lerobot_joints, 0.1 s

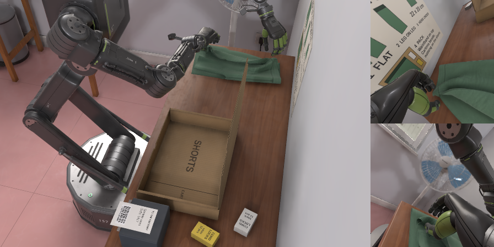R joints 50 -12 -91 68 29 -19 25, 361 335 37, 12 46 -88, 24 85 47, 25, tips 15 27 124, 21 67 126, 4 67 125, -12 68 121, -28 69 109. L joints 57 38 -50 50 92 -57 -53, 634 307 65, 7 -7 -99, -69 72 -10, 29, tips 15 -25 125, 21 -69 125, 4 -69 125, -12 -70 121, -27 -71 109. Torso joints 407. Base. Camera 552 -1055 1041, -14 67 -73, 98 20 0
{"right_j1.pos": 49.9, "right_j2.pos": -11.8, "right_j3.pos": -90.7, "right_j4.pos": 68.2, "right_j5.pos": 28.5, "right_j6.pos": -19.2, "right_j7.pos": 24.7, "right_grip.pos": 26, "right_thumb_x.pos": 14.8, "right_thumb_y.pos": 26.6, "right_thumb_z.pos": 124.0, "right_index_x.pos": 20.7, "right_index_y.pos": 66.6, "right_index_z.pos": 125.7, "right_middle_x.pos": 4.0, "right_middle_y.pos": 66.8, "right_middle_z.pos": 125.0, "right_ring_x.pos": -12.3, "right_ring_y.pos": 67.6, "right_ring_z.pos": 121.4, "right_little_x.pos": -28.0, "right_little_y.pos": 69.4, "right_little_z.pos": 109.3, "left_j1.pos": 57.2, "left_j2.pos": 38.5, "left_j3.pos": -49.9, "left_j4.pos": 50.2, "left_j5.pos": 92.2, "left_j6.pos": -57.1, "left_j7.pos": -53.3, "left_grip.pos": 31, "left_thumb_x.pos": 15.0, "left_thumb_y.pos": -24.7, "left_thumb_z.pos": 124.5, "left_index_x.pos": 20.7, "left_index_y.pos": -68.9, "left_index_z.pos": 125.3, "left_middle_x.pos": 4.1, "left_middle_y.pos": -69.5, "left_middle_z.pos": 125.4, "left_ring_x.pos": -12.4, "left_ring_y.pos": -69.6, "left_ring_z.pos": 121.5, "left_little_x.pos": -27.5, "left_little_y.pos": -71.5, "left_little_z.pos": 109.4, "t1.pos": 407.4, "forward.pos": 0.0, "left.pos": 0.0, "turn_left.pos": 0.0}

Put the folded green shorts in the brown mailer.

{"right_j1.pos": 51.5, "right_j2.pos": -12.4, "right_j3.pos": -93.4, "right_j4.pos": 67.4, "right_j5.pos": 24.5, "right_j6.pos": -17.3, "right_j7.pos": 31.5, "right_grip.pos": 26, "right_thumb_x.pos": 14.3, "right_thumb_y.pos": 26.8, "right_thumb_z.pos": 124.5, "right_index_x.pos": 20.8, "right_index_y.pos": 65.9, "right_index_z.pos": 125.1, "right_middle_x.pos": 4.0, "right_middle_y.pos": 66.3, "right_middle_z.pos": 124.9, "right_ring_x.pos": -12.3, "right_ring_y.pos": 67.6, "right_ring_z.pos": 121.4, "right_little_x.pos": -27.8, "right_little_y.pos": 68.7, "right_little_z.pos": 109.3, "left_j1.pos": 57.0, "left_j2.pos": 39.0, "left_j3.pos": -50.0, "left_j4.pos": 51.3, "left_j5.pos": 92.1, "left_j6.pos": -57.2, "left_j7.pos": -52.7, "left_grip.pos": 31, "left_thumb_x.pos": 15.2, "left_thumb_y.pos": -25.3, "left_thumb_z.pos": 124.5, "left_index_x.pos": 20.7, "left_index_y.pos": -69.4, "left_index_z.pos": 125.3, "left_middle_x.pos": 4.1, "left_middle_y.pos": -69.2, "left_middle_z.pos": 125.2, "left_ring_x.pos": -12.3, "left_ring_y.pos": -69.4, "left_ring_z.pos": 121.4, "left_little_x.pos": -27.5, "left_little_y.pos": -70.8, "left_little_z.pos": 109.4, "t1.pos": 407.8, "forward.pos": -0.1, "left.pos": 0.0, "turn_left.pos": 0.0}
